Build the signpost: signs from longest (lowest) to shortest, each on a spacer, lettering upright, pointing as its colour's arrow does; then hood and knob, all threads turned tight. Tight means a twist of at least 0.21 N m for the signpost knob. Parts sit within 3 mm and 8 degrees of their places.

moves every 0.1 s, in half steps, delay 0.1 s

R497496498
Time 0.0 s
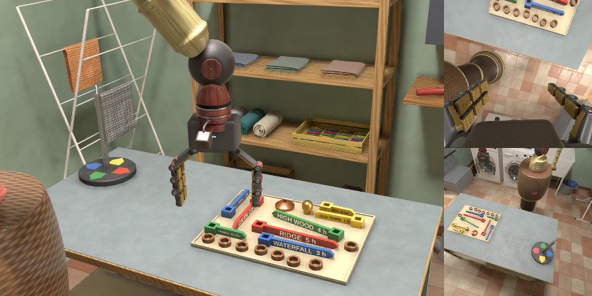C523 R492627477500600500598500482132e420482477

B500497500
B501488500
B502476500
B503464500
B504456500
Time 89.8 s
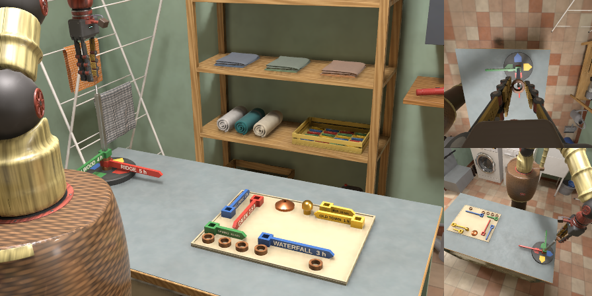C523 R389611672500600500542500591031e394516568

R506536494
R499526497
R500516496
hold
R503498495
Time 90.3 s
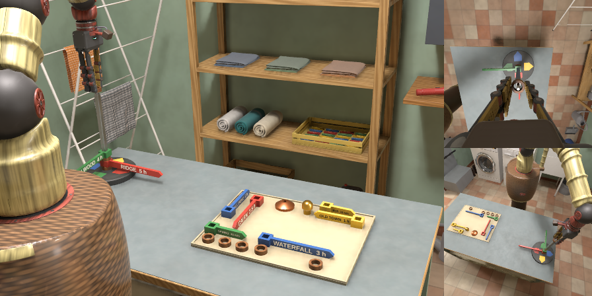C523 R391619671500600500542500591031e395519569

hold
hold
hold
hold
hold
R501496498
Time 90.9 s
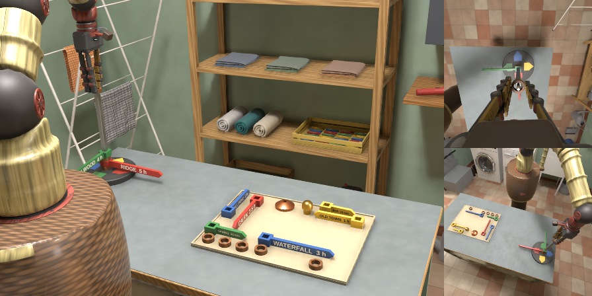C523 R391620671500600500542500591031e395519569

hold
hold
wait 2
R502500497
R502504497
R502506497
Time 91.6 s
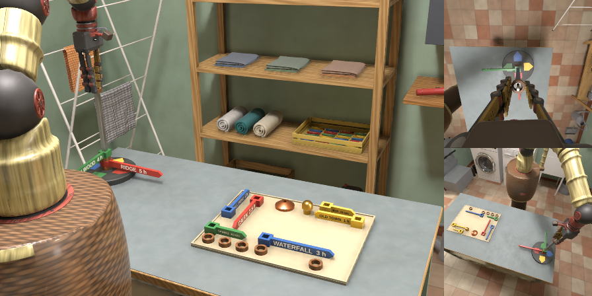C523 R391620671500600500542500591031e395519570

R502506497
R502508497
R502508497
hold
hold
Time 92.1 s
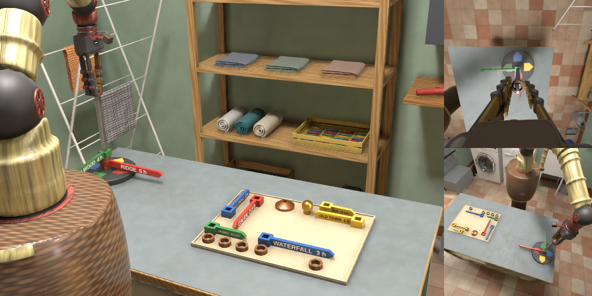C523 R391623671500600500542500591031e395521570

hold
R503502495
R503510495501500503500
R503522495503500506500
R505532496507500516500
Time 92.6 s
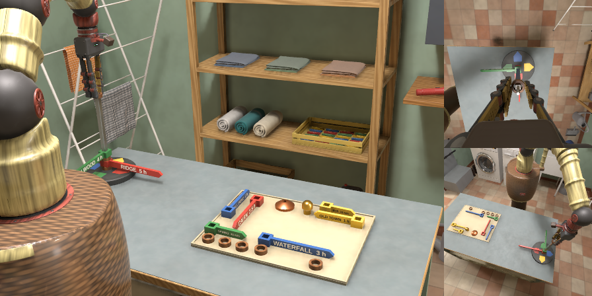C523 R391625671499600500542500591031e395521570

R506540494512500528500
R509542492517500538500
R511546493520500542500
R511550493520500542500
R507562495516500532500
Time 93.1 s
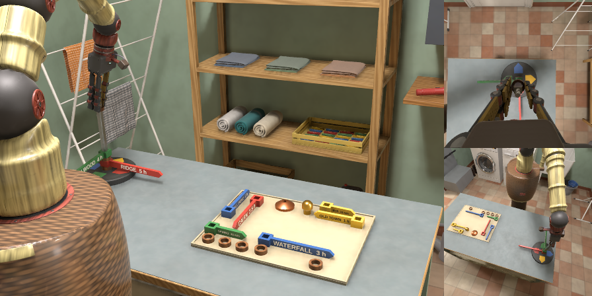C523 R392636670473595512542500591031e404521568

R505574496510500519500
R502586497504500509500
R502592497
R503592495
R502582497
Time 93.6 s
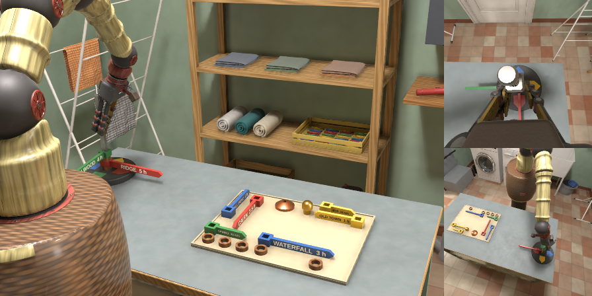C523 R393658670461590517541501591031e410532572

R503562495
R500538496
R500516496
hold
hold
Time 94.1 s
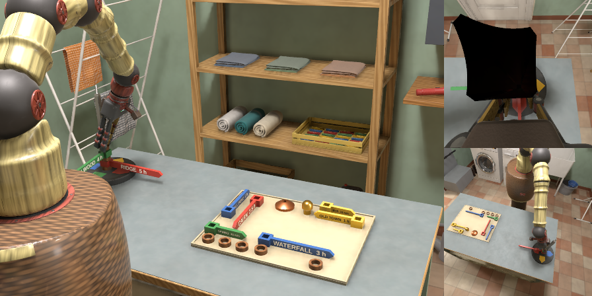C523 R393671670461590518542500591031e411542575

hold
R502498497
R502502497
R502506497
R502508497
R502508497
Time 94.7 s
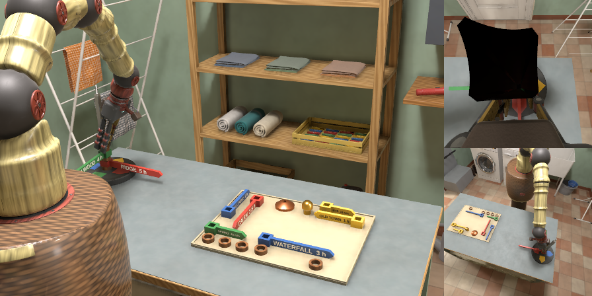C523 R393672670461590518541500591031e411543575

R502510497
R502496497
hold
hold
hold
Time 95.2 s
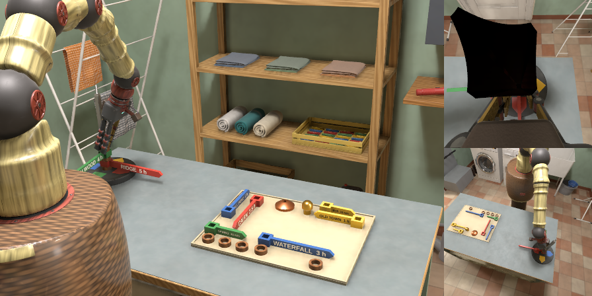C523 R393672670461590518542500591031e411544575

hold
hold
hold
R501494498502500501515
hold
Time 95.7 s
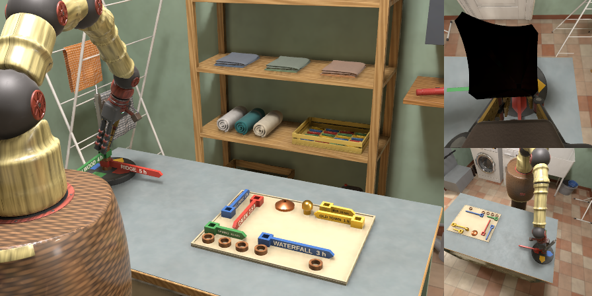C523 R393672670461590518542500591031e411544575

hold
hold
hold
hold
R500496496
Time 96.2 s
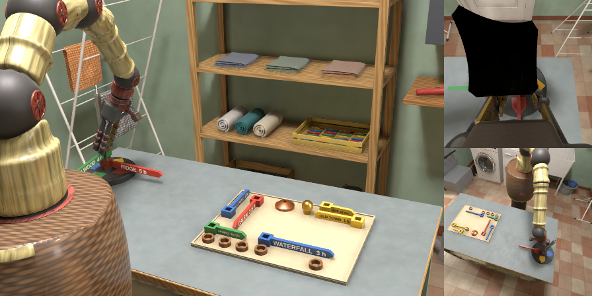C523 R393672670460590518542500591046e411544575

hold
hold
hold
R508492493
R519486488
R536476482
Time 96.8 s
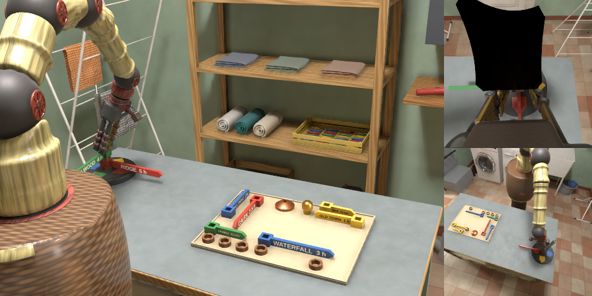C523 R394672670460590518542500591046e411543575

R551470472
R568468458498500499500
R580474442498500496497
R589482429497502494500
R593490420495500493500
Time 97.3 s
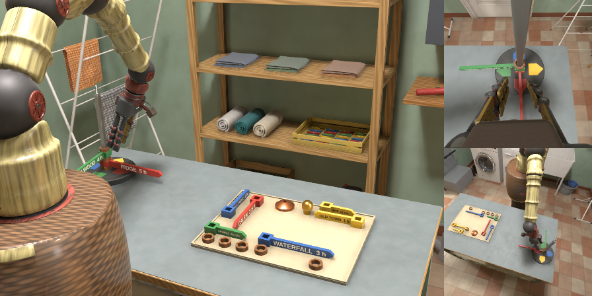C523 R409666660462591518542499591046e418535570

R595496412493500492500
R596500410494500490500
R597504408494500490500
R598504407494500490497
R600502408494500490500
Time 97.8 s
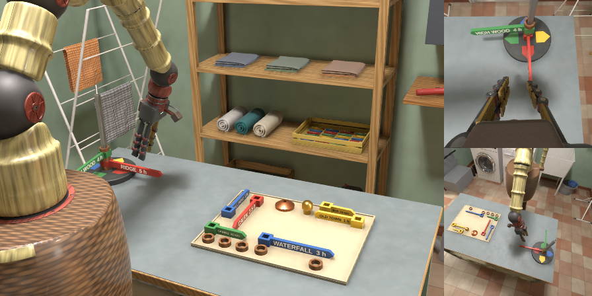C523 R433666638469594515542500591042e429526560

R598502407494500490500
R597502408494500490500
R597504408493500489500
R597502408493502489500
R595502407494502490496
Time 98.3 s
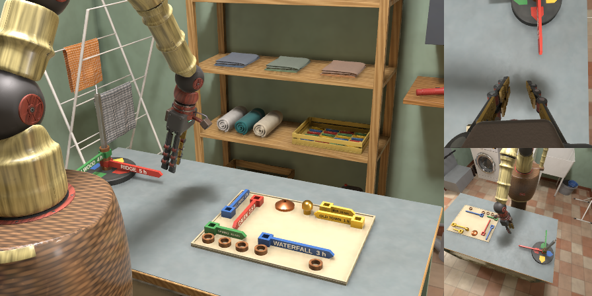C523 R459667615477597511543500590040e441520550

R595502407495500488500
R597502408495500488495
R596502410493500489500
R596502410493500489495
R596502410494500490500
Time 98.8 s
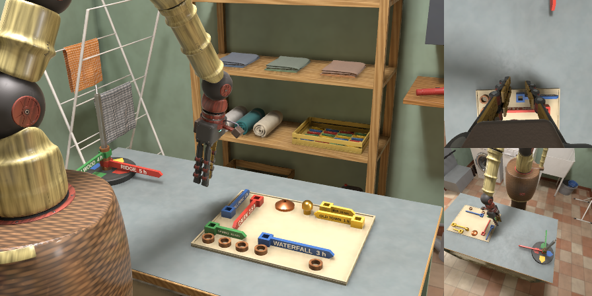C523 R483668592484599507544500590034e452517539

R597502408495502488500
R595502407495502488500
R595502407493500489497
R594504409493500489500
R595506412494500490500
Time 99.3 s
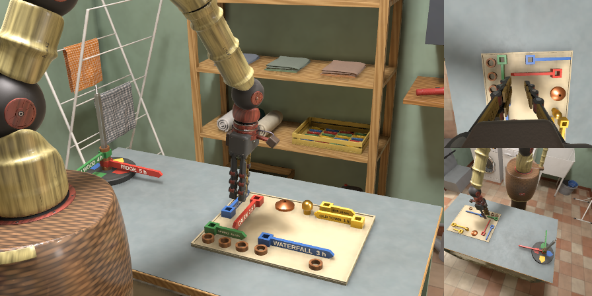C523 R508670569493600504544500590031e463517527

R593510415494500490500
R588514419496500491500
R577522427497500494500
R570528434497500494500
R558532444
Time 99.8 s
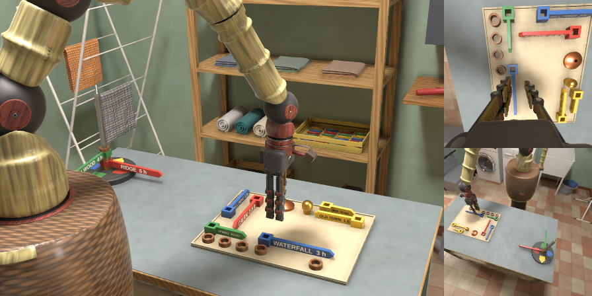C523 R530674549498600501544500590031e474521517

R548528456
R533520471
R518512481
R506504490
hold
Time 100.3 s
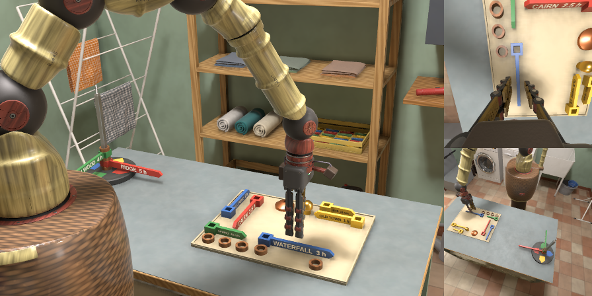C523 R540680540499600500544500590031e481528513

hold
hold
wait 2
R497496501
hold
R496496500
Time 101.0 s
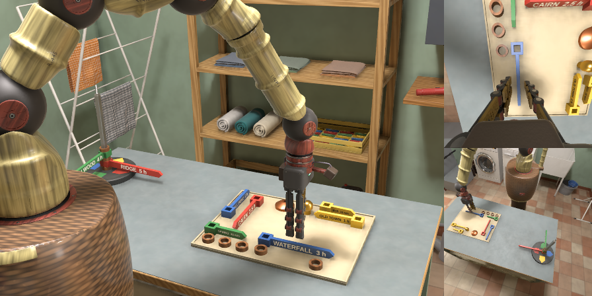C523 R540681540500600500544500590031e482529513

hold
hold
hold
R498504499
R498514499
R498528499
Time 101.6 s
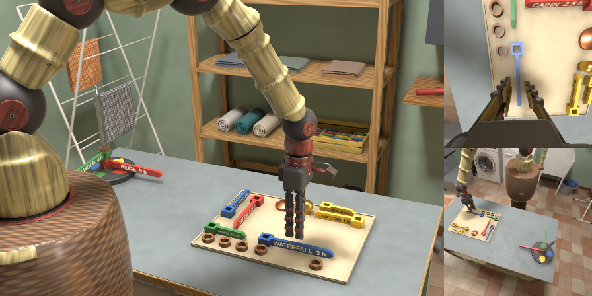C523 R540681540500600500544500590031e482529513

R498540499
R497544498
R498540499
R497526498
R497512498
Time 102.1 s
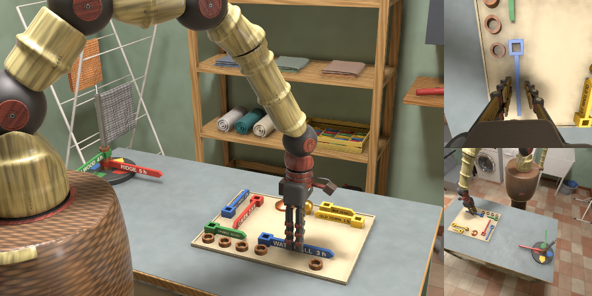C523 R540692540500600500544500590031e485537514

R498500499
hold
R498498499500502500469
hold
hold
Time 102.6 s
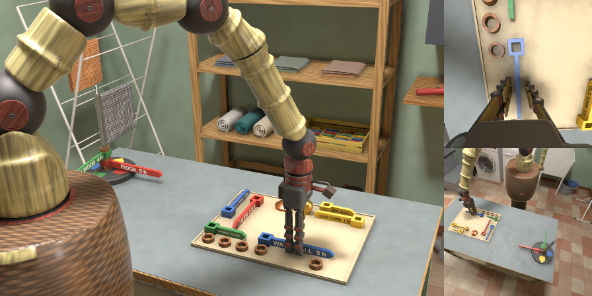C523 R540693540500600500545500589031e485538515

hold
hold
hold
hold
hold
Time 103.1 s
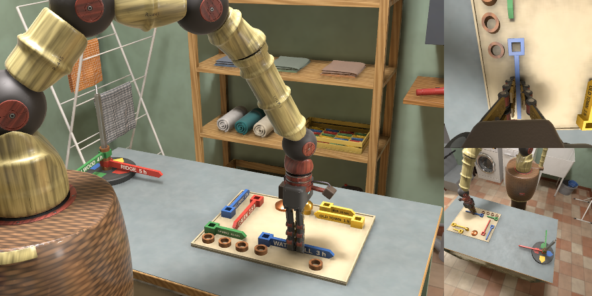C523 R540693540500600500545500589010e485539515

hold
hold
hold
hold
R497486498
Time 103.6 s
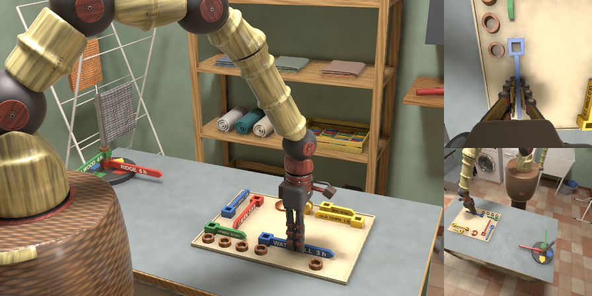C523 R540693540500600500545500589009e485539515

R497472498
R496452500
R491436504500504500500
R477422516500514500500
R459418532500526500500
